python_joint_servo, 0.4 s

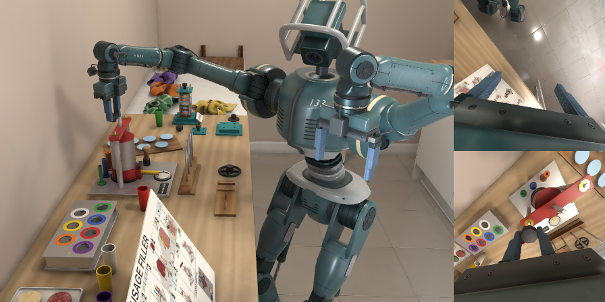R joints 119 62 -105 71 -81 105 75, 482 -473 281, -1 -1 -100, -92 -40 1, 31. L joints -21 129 43 92 -52 102 -152, 400 338 389, 0 0 -100, 0 100 0, 110. Torso joints 408. Base. Camera 1158 797 826, -61 -66 -43, -73 68 1
right.servo_j([2.085, 1.081, -1.836, 1.238, -1.417, 1.838, 1.307])
right.gripper.move(0.031)
left.servo_j([-0.366, 2.251, 0.758, 1.610, -0.913, 1.788, -2.648])
left.gripper.move(0.110)
torso.move(0.408)
base.move(0.000, 0.000, 0.000)

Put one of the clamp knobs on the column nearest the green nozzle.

right.servo_j([2.069, 1.091, -1.837, 1.248, -1.414, 1.819, 1.308])
right.gripper.move(0.000)
left.servo_j([-0.367, 2.252, 0.758, 1.610, -0.913, 1.788, -2.648])
